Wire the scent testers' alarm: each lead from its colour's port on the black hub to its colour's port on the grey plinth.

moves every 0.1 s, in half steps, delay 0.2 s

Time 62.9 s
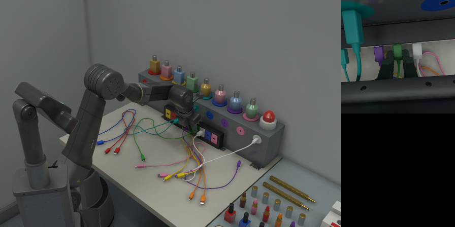C533 R531753602527592528573500431015e449657538

hold
R499498499500500500500
hold
hold
hold
R499498499500500500512
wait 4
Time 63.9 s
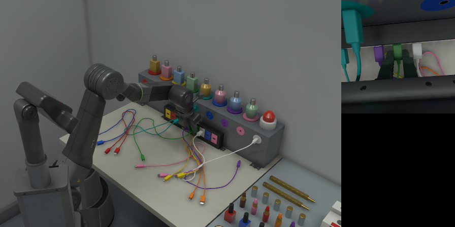C533 R531753602526592529573500431015e449657537

hold
R494492497501500499500
R490474493
R485446484501498499500
R476412471500490500500
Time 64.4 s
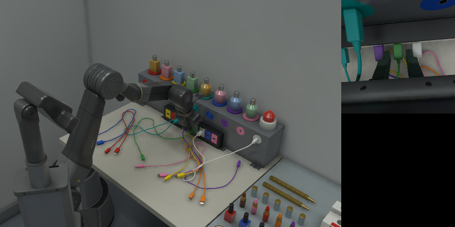C533 R531752602527592529573500431027e448657537

R466396458499478501500
R466404449496458501500
R471426445494442503500
R476446445494436503500
R478460444494436503500
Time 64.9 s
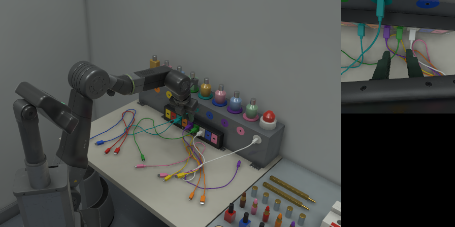C533 R524730593520592533586500449027e439649525

R479470443494436503500
R479476443493434501500
R481482444494434500500
R482488446493436498500
R483492444493436498500
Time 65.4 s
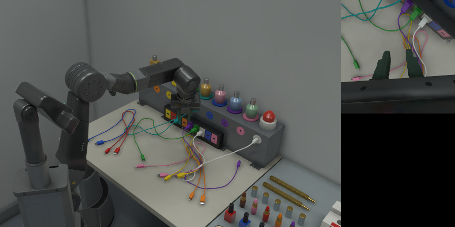C533 R519721578498594533600500507027e438647517

R483494444493436498500
R486498444494436497500
R486500447496436496500
R486504447496436496500
R486506450495434494500
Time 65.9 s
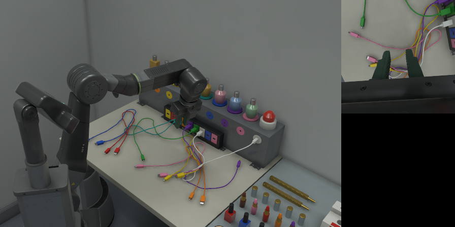C533 R515720563483596522579500561027e440647515

R487508451495434494500
R489510453497436494500
R489514453497436494500
R490518457497436494500
R490522463499436493500
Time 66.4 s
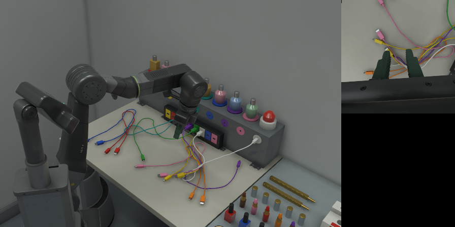C533 R512722550479598508531499595027e439646513

R492522471499442493500
R495518483500456494500
R497514494500474497500
R497506497500488500500
hold
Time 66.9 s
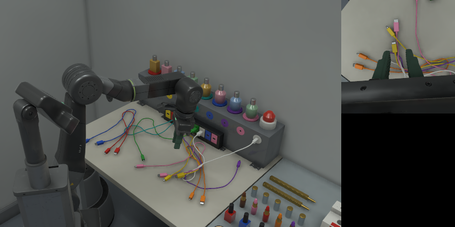C533 R511727543483599497482500598027e437645512

hold
hold
hold
R499500501
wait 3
R497498500500514500500
R497498500500528500500
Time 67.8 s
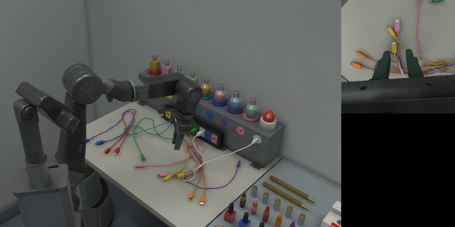C533 R511728543483598497479500598027e437645512

R497500500499544501500
R499500499500556503500
R500500500500564503500
R499500499501564501500
R497502500503564503500
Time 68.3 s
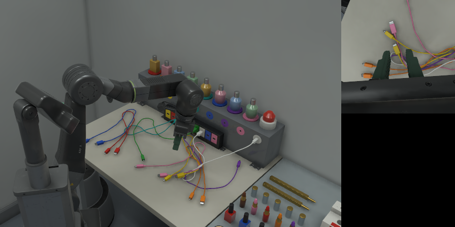C533 R511728543482598503515500599027e437645511

R497500500503564503500
R499500499501562501500
R499502499501562501500
R497502500503564503500
R497502500503564503500
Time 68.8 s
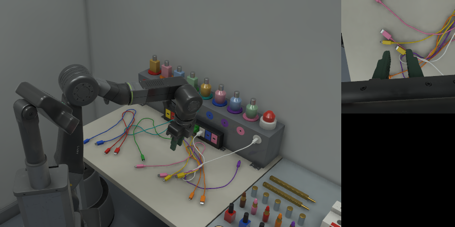C533 R511729542485598515568499574027e435644508

R499500499501564501500
R499502499503564500500
R499502499503562500500
R499502499503562500500
R500502500503564500500
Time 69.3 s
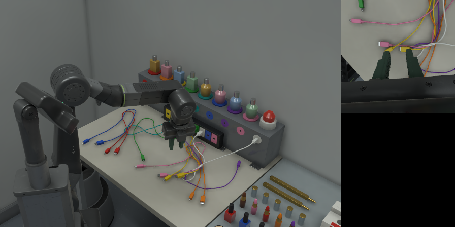C533 R511729542495597524597499523027e429643505

R497502500503564500500
R496502498503564500500
R497502500504564499500
R499502499503564497500
R499502499503562497500
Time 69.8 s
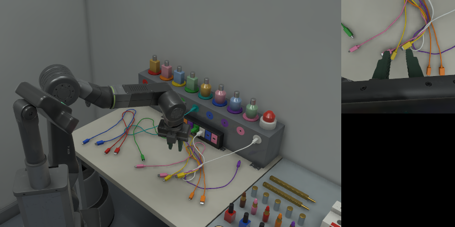C533 R511730542509596525594500465027e422641502

R499504499501562499500
R497504500501564499500
R497502500503564497500
R499502499503564497500
R499504499503564497500
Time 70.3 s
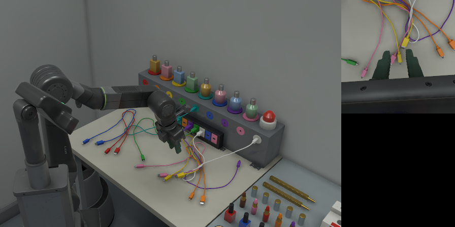C533 R511731542524596517559500419027e417641500

R497504497500564497500
R499504499500564497500
R499504499500564497500
R499506499500564497500
R499504499500564497500
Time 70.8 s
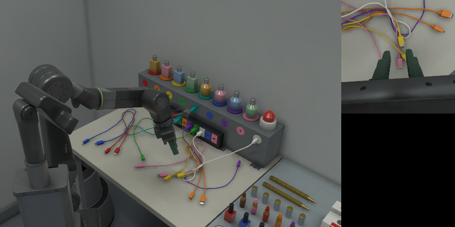C533 R511732541532595501505500400027e416641501

R497504500500564497500
R497504497500564497500
R497504497499564496500
R499506499499564496500
R499506499499564499500
